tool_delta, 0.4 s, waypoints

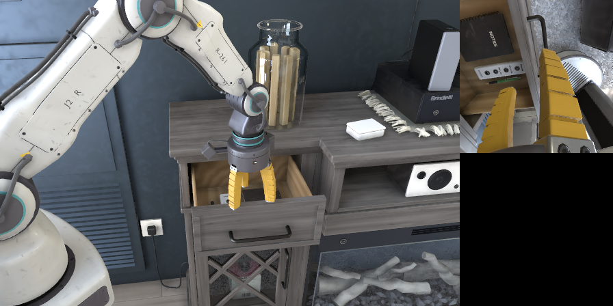R 42 528 678, 4 100 3, 23 2 -97, 69. Camera 694, 0 52 85, 100 1 0

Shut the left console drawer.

R518579534504521510450
